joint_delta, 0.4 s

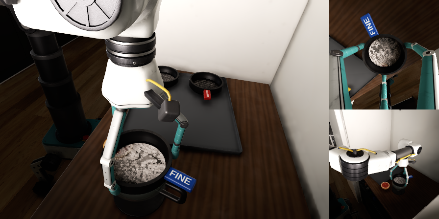R joints 60 77 -62 75 -96 86 -13, 489 -557 127, 0 0 -100, -98 -18 0, 125, tips 0 -69 199, 61 35 200, -58 34 200. Torso joints 425. Base. Camera 541 -793 440, -2 77 -63, 100 7 5

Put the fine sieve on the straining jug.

R499500500508499500508485t499519500i471484500m527487499 B500500500
